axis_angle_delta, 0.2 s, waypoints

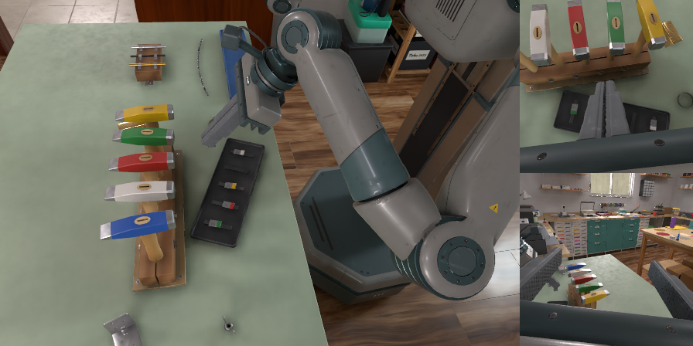R 639 -161 422, 52 85 -7, 85 -52 -10, 128. L 624 170 191, 53 -16 -83, -11 -99 12, 2. Camera 665 618 657, -19 -59 -78, -97 22 7

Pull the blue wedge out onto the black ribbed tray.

right position: 0.0 0.0 0.0; rotation: -0.13 -0.93 -0.35 0.1
left position: -3.1 -3.7 -4.4; rotation: -0.51 0.28 -0.81 3.7; gripper: 0.0
